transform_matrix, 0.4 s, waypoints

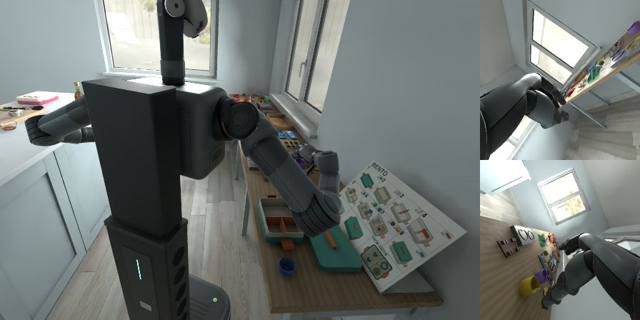R 490 -384 199, 66 0 -75, 53 70 48, 96, tips 17 -13 122, 29 106 123, 6 107 125, -18 107 121. L 487 383 204, 67 -1 -74, -67 43 -61, 13, tips 17 -32 124, 25 -62 124, 6 -62 124, -13 -40 66. Base. Camera -509 -403 669, 84 28 -46, 36 -93 8
right matrix: -0.525 0.533 0.663 0.490 0.714 0.700 0.003 -0.384 -0.463 0.475 -0.748 0.199; gripper: 0.096; thumb: 0.017 -0.013 0.122; index: 0.029 0.106 0.123; middle: 0.006 0.107 0.125; ring: -0.018 0.107 0.121
left matrix: -0.321 -0.667 0.672 0.487 -0.904 0.428 -0.007 0.383 -0.283 -0.610 -0.740 0.204; gripper: 0.013; thumb: 0.017 -0.032 0.124; index: 0.025 -0.062 0.124; middle: 0.006 -0.062 0.124; ring: -0.013 -0.040 0.066
base: 0.000 0.000 0.000

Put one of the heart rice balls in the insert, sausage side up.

right matrix: -0.525 0.533 0.663 0.488 0.714 0.700 0.003 -0.385 -0.463 0.475 -0.748 0.199
left matrix: -0.321 -0.667 0.673 0.486 -0.904 0.428 -0.006 0.383 -0.284 -0.610 -0.740 0.205; thumb: 0.016 -0.032 0.124; ring: -0.013 -0.041 0.066
base: 0.003 0.000 0.227
